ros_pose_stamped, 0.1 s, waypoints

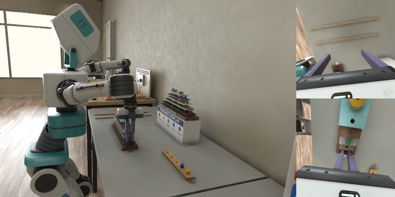R 332 -237 57, 0 0 -100, 100 -9 0, 15. L 469 269 179, 0 0 -100, 100 -9 0, 128. Base. Camera -3 -1174 477, 41 89 -20, 91 -41 4
right_pose: {position: {x: 0.3318, y: -0.2375, z: 0.0570}, orientation: {x: 0.739, y: 0.673, z: -0.001, w: 0.001}}
right_gripper: {position: 0.0146}
left_pose: {position: {x: 0.4694, y: 0.2687, z: 0.1788}, orientation: {x: 0.739, y: 0.674, z: 0.001, w: 0.001}}
left_gripper: {position: 0.1280}
base: {forward: 0.0000, left: 0.0000, turn_left: 0.000}

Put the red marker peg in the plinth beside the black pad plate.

right_pose: {position: {x: 0.3318, y: -0.2375, z: 0.0510}, orientation: {x: 0.740, y: 0.673, z: -0.002, w: 0.001}}
right_gripper: {position: 0.0336}
left_pose: {position: {x: 0.4698, y: 0.2686, z: 0.1785}, orientation: {x: 0.739, y: 0.674, z: 0.007, w: 0.004}}
base: {forward: -0.0003, left: 0.0000, turn_left: 0.001}
